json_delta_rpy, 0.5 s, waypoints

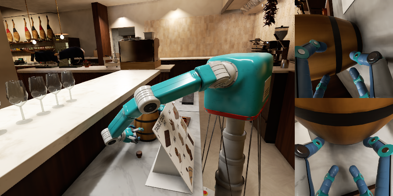R 443 187 59, -3 60 -80, 73 -53 -43, 63, tips 0 -53 124, 52 0 123, 0 24 123, -23 0 124. L 433 393 63, 5 -93 -37, -73 22 -64, 57, tips 0 23 123, 46 0 121, 0 -48 122, -24 0 124. Base. Camera -232 1028 555, 64 -71 -28, -75 -66 -4

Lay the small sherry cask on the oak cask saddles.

{"right": {"position": {"x": -0.2, "y": 8.0, "z": 66.5}, "rotation": {"roll": 1.3, "pitch": -2.4, "yaw": -0.7}, "grip": 0.51, "thumb": {"thumb_x": 0.0, "thumb_y": -2.8, "thumb_z": -3.0}, "index": {"index_x": 1.8, "index_y": 0.0, "index_z": -0.4}, "middle": {"middle_x": 0.0, "middle_y": -0.1, "middle_z": 0.0}, "ring": {"ring_x": 0.1, "ring_y": 0.0, "ring_z": 0.0}}, "left": {"position": {"x": 5.5, "y": -19.3, "z": 61.9}, "rotation": {"roll": 1.1, "pitch": -2.2, "yaw": -0.8}, "grip": 0.44, "index": {"index_x": 0.2, "index_y": 0.0, "index_z": 1.8}, "middle": {"middle_x": 0.0, "middle_y": 1.1, "middle_z": 1.1}, "ring": {"ring_x": -0.5, "ring_y": 0.0, "ring_z": 0.3}}}
